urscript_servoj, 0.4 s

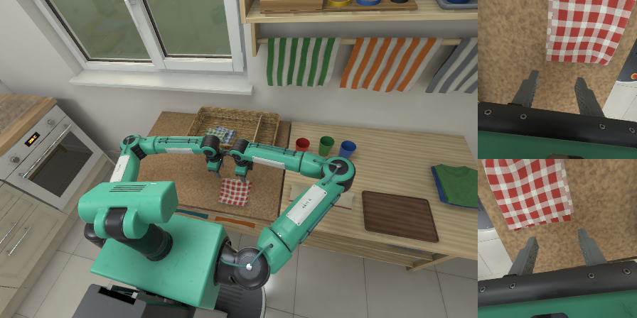R joints 98 36 -99 116 91 -83 -10, 500 -109 131, 4 0 -100, 100 1 4, 59. L joints 84 23 -83 109 84 -95 -4, 501 21 129, 3 0 -100, -100 -1 -3, 53. Torso joints 541. Base. Camera -30 -320 1038, 55 23 -80, 25 -96 -11
servoj([1.7069, 0.6247, -1.7285, 2.0297, 1.5963, -1.4414, -0.1808]) # right
rq_move(119) # right
servoj([1.4641, 0.3996, -1.4566, 1.9102, 1.4659, -1.6667, -0.0621]) # left
rq_move(132) # left
set_torso([0.541])
set_base([0.000, 0.000, 0.0000])

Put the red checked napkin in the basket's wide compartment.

servoj([1.6539, 0.6361, -1.7803, 2.2327, 1.4850, -1.4001, 0.0220]) # right
rq_move(112) # right
servoj([1.3949, 0.3887, -1.5125, 2.1079, 1.3835, -1.6491, 0.1356]) # left
rq_move(139) # left
set_torso([0.540])
set_base([0.000, 0.000, 0.0002])
